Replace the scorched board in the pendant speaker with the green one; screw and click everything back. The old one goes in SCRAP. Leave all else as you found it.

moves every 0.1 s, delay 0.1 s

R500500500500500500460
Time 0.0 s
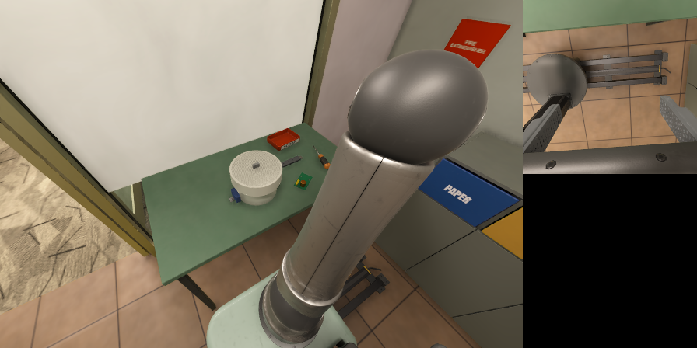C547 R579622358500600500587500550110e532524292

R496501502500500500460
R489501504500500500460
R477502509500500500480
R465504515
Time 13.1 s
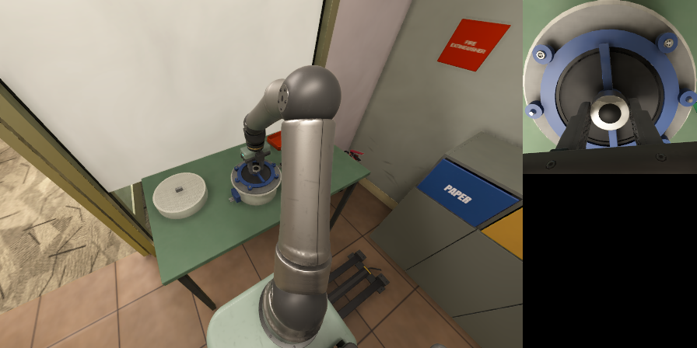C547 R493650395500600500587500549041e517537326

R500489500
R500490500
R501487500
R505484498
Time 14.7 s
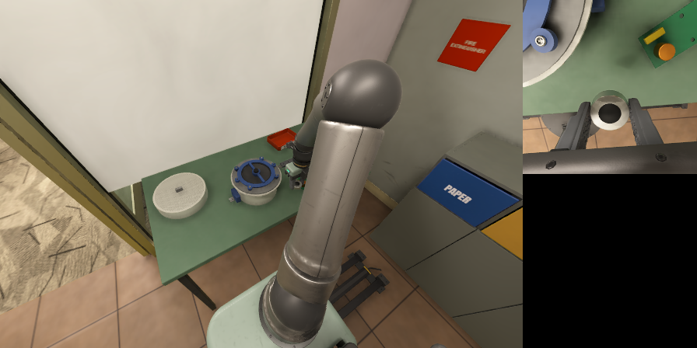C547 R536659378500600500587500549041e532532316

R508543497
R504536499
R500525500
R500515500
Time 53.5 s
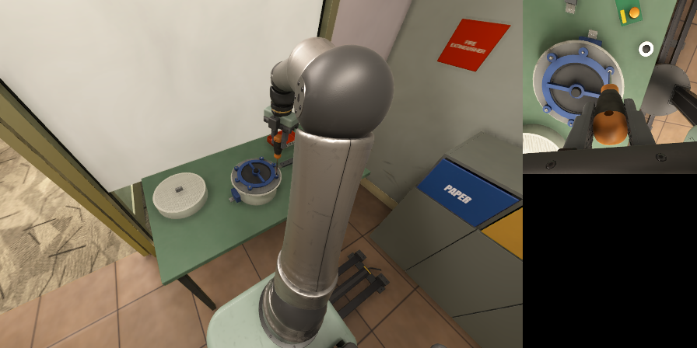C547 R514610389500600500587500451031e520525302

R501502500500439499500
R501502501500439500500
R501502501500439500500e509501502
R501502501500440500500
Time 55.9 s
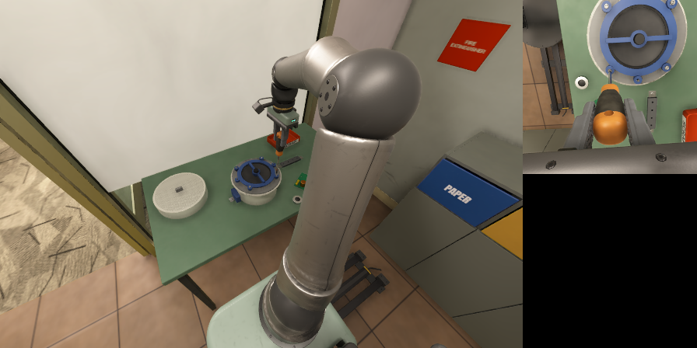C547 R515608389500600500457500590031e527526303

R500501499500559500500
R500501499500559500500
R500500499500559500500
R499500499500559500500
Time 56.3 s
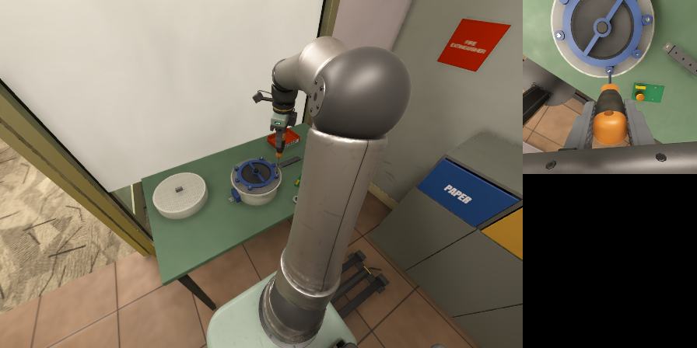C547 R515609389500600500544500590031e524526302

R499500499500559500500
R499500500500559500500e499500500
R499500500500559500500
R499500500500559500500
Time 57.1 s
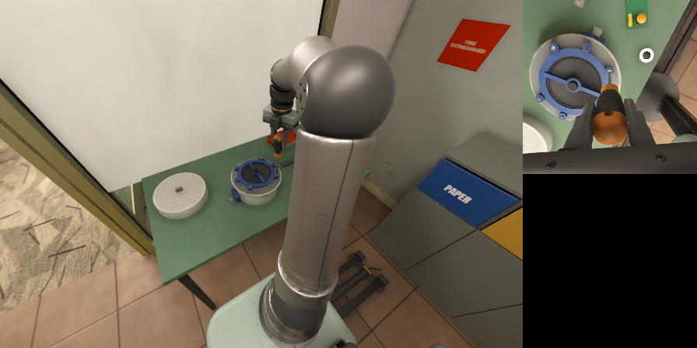C547 R514609389501600500578499437031e520525302

R499500501500559500500
R500501501500558500500
R500503501500558500500
R500505500500551500500
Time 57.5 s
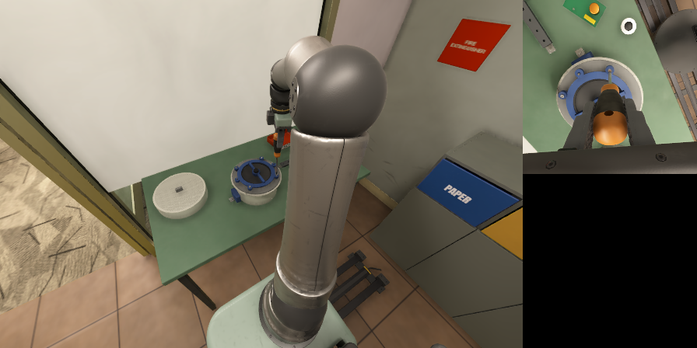C547 R514609389500600500500500400031e518525303

R500504500500510499500
R500502499500465500500e506500500
R501502499500444500500
R501502499500440500500
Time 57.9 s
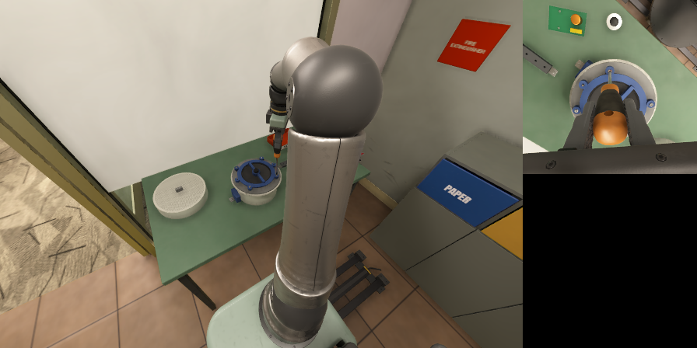C547 R514610389500600500494500400031e519525303

R500502499500440499500
R501502500500440500500
R501502500500439500500
R501502500500440499500
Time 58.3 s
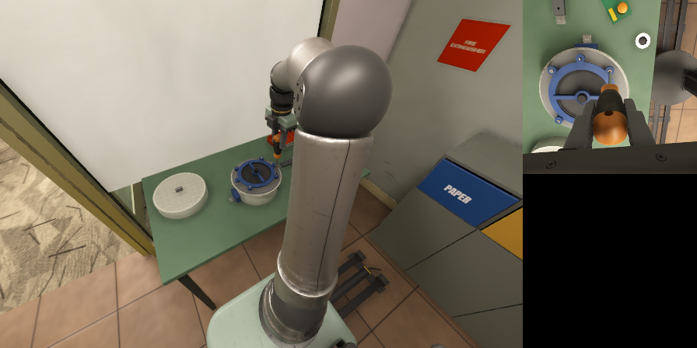C547 R514610389500600500566500425031e520525302

R501502500500440499500
R501502500500439500500
R502502500500439500500
R501502501500440500500e509501501
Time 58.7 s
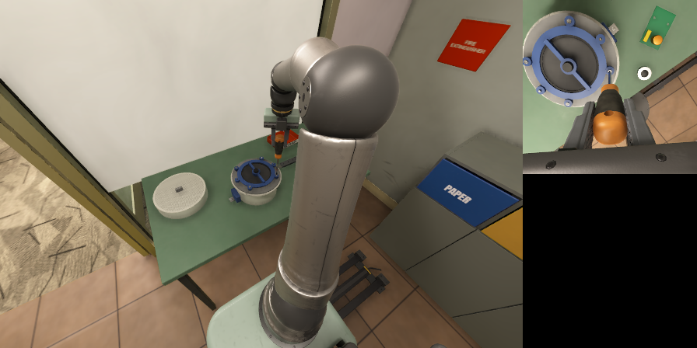C547 R514610389500600500599500516031e521525302

R501502501500440500500
R501502501500440500500
R501502501501439500500
R501502501500439500500
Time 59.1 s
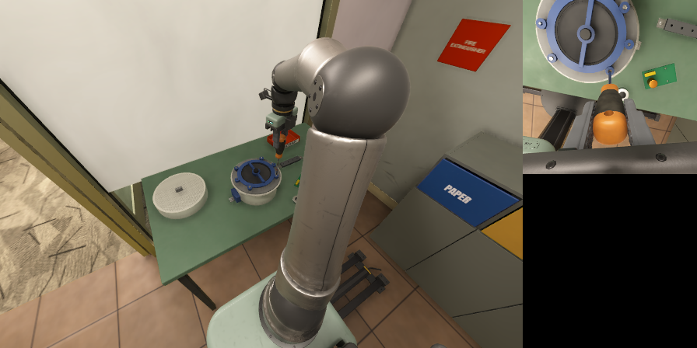C547 R515610389500600500550500587031e525526303

R500502502500440500500
R500502501500440500500
R500502501500439500500
R499502501500439500500e511502502
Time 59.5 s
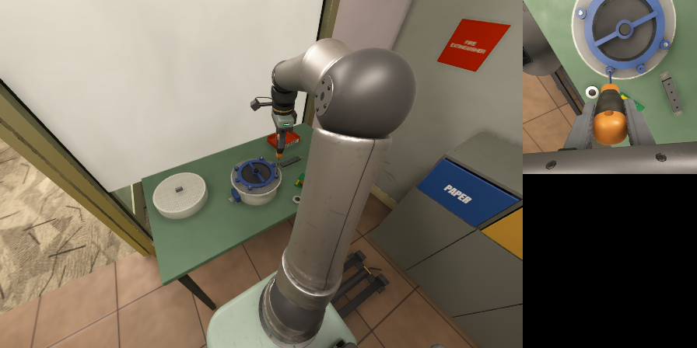C547 R515610389500600500474500596031e526526303

R499502501500440500500
R500502501500444501500
R500502500500464500500
hold
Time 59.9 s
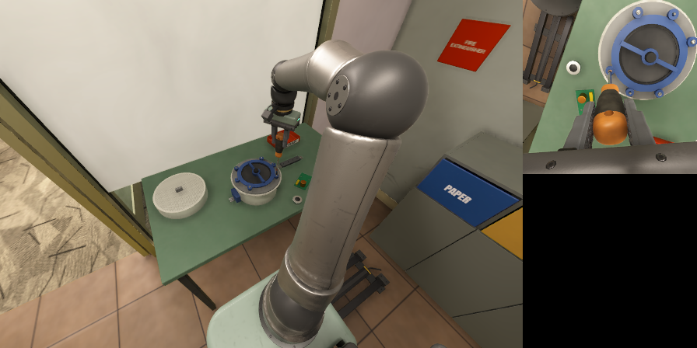C547 R515610390500600500407500536031e531527304

R500502500
R500502500500499500500
R500501500
R500494500
R500488500500503500500
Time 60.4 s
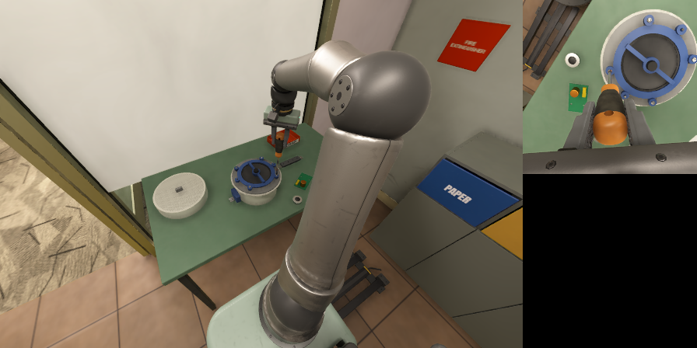C547 R515610390500600500405500531031e530527304

R500487500500524500500
R500491500500547500500
R501496500500556500500
R501498499500558500500
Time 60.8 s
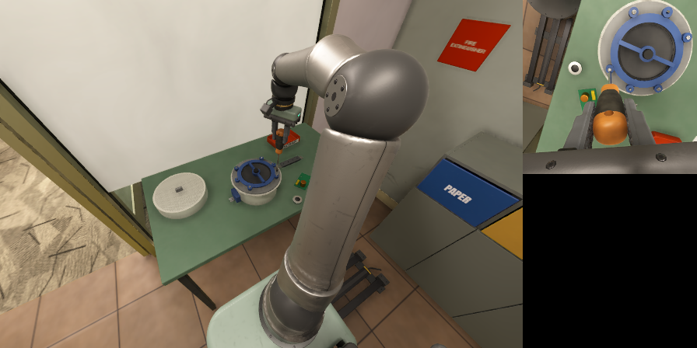C547 R515605390500600500430500571031e527526302

R500498499500559500500
R500498499500559500500
R500498499500558500500
R500499499500558500500
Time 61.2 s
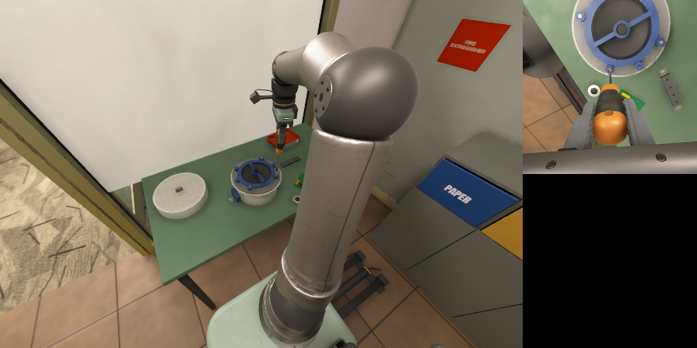C547 R515604389500600500511500599031e524525301

R499500499500558500500e498499498
R498500499500559500500
R494500496500559500500
R487500492500559500500
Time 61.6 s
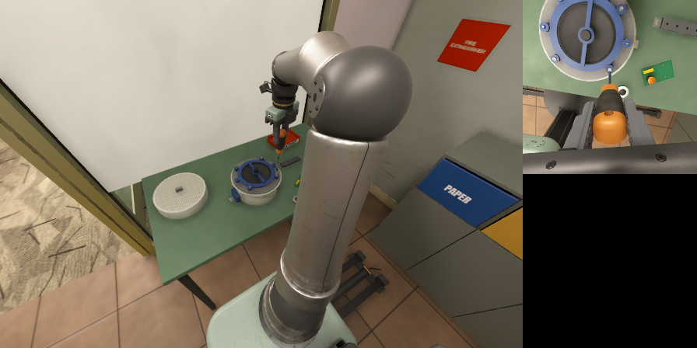C547 R514604389500600500584500554031e522525300

R478500488500558500500
R470501484500558500500
R465502481500559500500
R464502479500559501500
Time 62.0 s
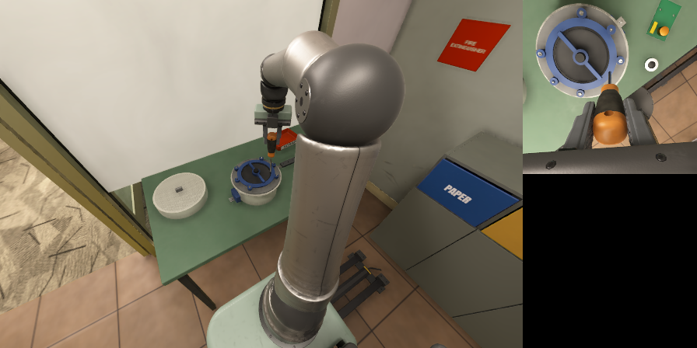C547 R504605383501600500595499469031e517523296

R465502481500559501500
R468502483500559500500
R476503488500559500500
R484504492500559500500
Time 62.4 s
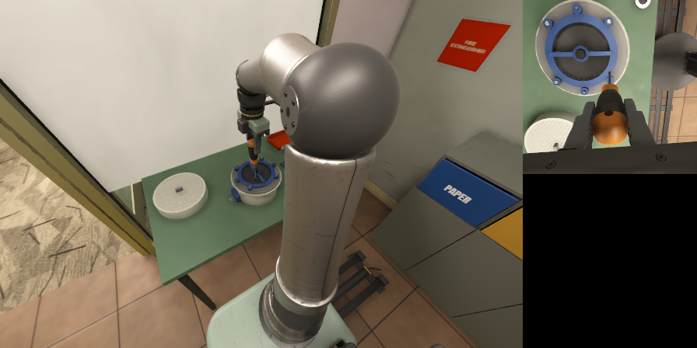C547 R489606375501600500535500406031e514522291

R493507497500559501500
R498510500500559501500
R500508501500558500500
R501505501500554500500
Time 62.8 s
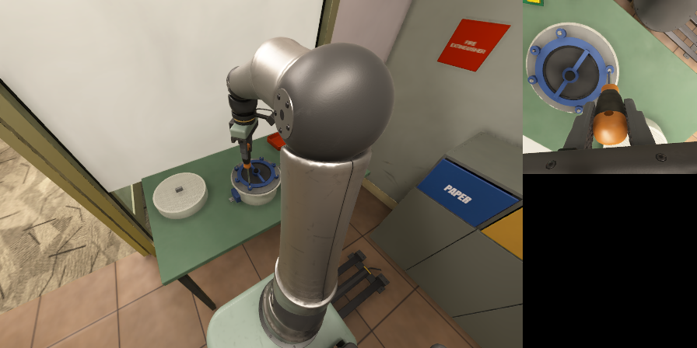C547 R486609374500600500449500414031e513523292

R501504500500534500500
R500505500500508500500
R499504500500478500500
R499503499500455500500
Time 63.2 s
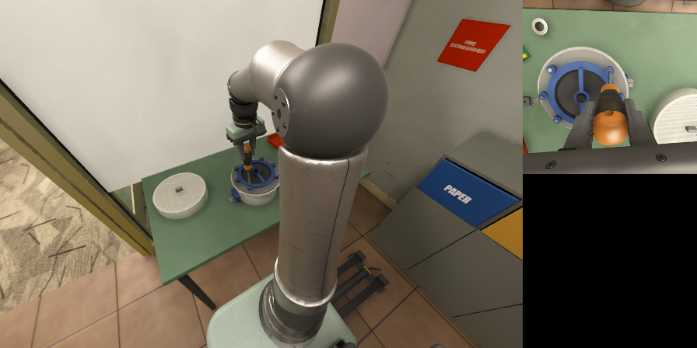C547 R486611374500600500420500440031e513523293

R500503499500444500500e505501501
R500503499500442500500
R500503499500442500500
R500503499500442500500
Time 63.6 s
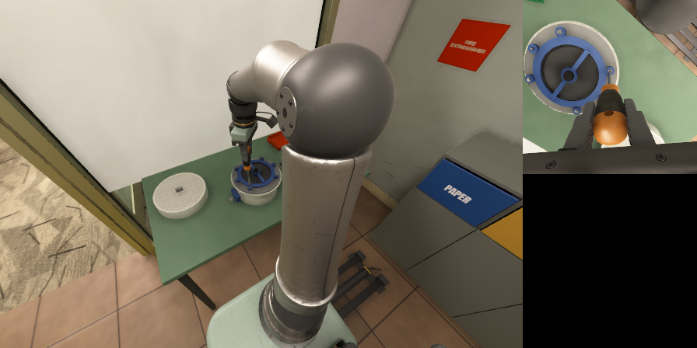C547 R486611374500600500493500400031e514523293

R500503499500442500500
R501503499500442500500
R501503499500442500500
R501503500500442500500
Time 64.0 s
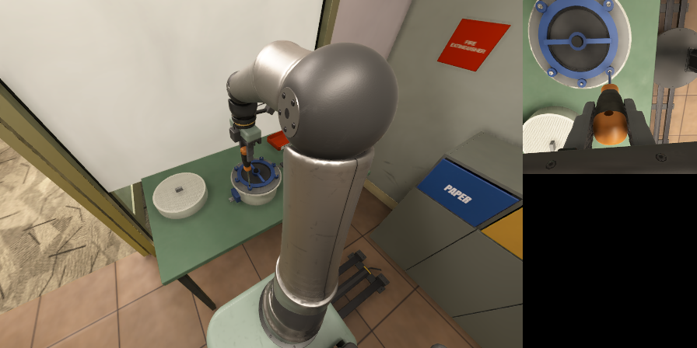C547 R486611373500600500572500430031e514523292

R501503500500442500500
R501503500500442499500
R501503500500442500500
R501503501500442500500
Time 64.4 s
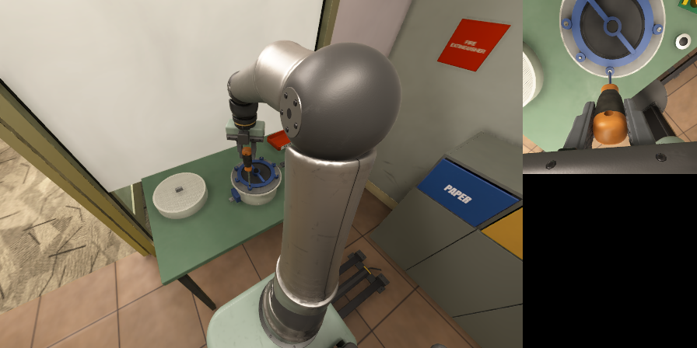C547 R486611373500600500600500510031e515523292

R501503501500442500500
R500503501500442500500
R501503501501442500500
R500503501501442500500e505500502
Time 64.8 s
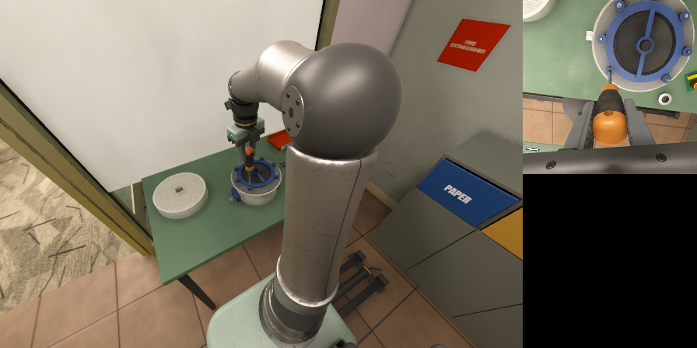C547 R487610373500600500566500575031e515523293

R500503501500442500500
R500503502500442500500
R500503501500442500500
R500503501500442500500
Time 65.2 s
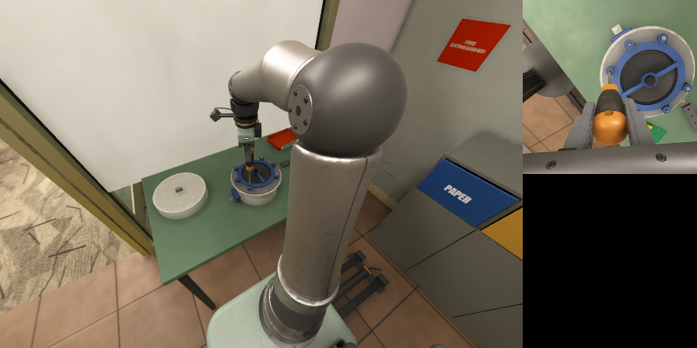C547 R487611373500600500485500599031e517523293

R500503501500443500500
R499503501500442500500
R499503501500442500500
R499503501500446500500
